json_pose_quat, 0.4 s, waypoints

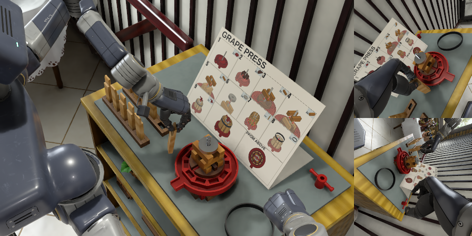R 466 -459 238, 57 1 -82, -3 100 0, 29, tips 15 16 125, 15 77 125, 6 43 74, -10 41 66, -21 39 60. L 431 -58 192, 0 0 -100, -88 48 1, 2, tips 15 -37 124, 20 -53 126, 7 -53 125, -10 -41 58, -21 -40 52. Base. Camera -27 -725 1143, 38 55 -75, 82 -57 0
{"right": {"position": [0.466, -0.459, 0.238], "rotation": [0.300, -0.012, 0.954, 0.003], "gripper": 0.029, "thumb": [0.015, 0.016, 0.125], "index": [0.015, 0.077, 0.125], "middle": [0.006, 0.043, 0.074], "ring": [-0.010, 0.041, 0.066], "little": [-0.021, 0.039, 0.060]}, "left": {"position": [0.431, -0.058, 0.192], "rotation": [0.000, 0.509, -0.861, -0.003], "gripper": 0.002, "thumb": [0.015, -0.037, 0.124], "index": [0.020, -0.053, 0.126], "middle": [0.007, -0.053, 0.125], "ring": [-0.010, -0.041, 0.058], "little": [-0.021, -0.040, 0.052]}, "base": [0.000, 0.000, 0.000]}

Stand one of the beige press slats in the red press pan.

{"right": {"position": [0.466, -0.459, 0.237], "thumb": [0.015, 0.017, 0.125], "index": [0.015, 0.076, 0.125], "middle": [0.006, 0.044, 0.074], "ring": [-0.010, 0.041, 0.065], "little": [-0.021, 0.038, 0.060]}, "left": {"position": [0.437, -0.104, 0.192], "rotation": [0.002, 0.456, -0.890, -0.002], "gripper": 0.000, "thumb": [0.019, -0.064, 0.112], "index": [0.019, -0.035, 0.118], "middle": [0.005, -0.041, 0.118], "ring": [-0.011, -0.042, 0.057]}}
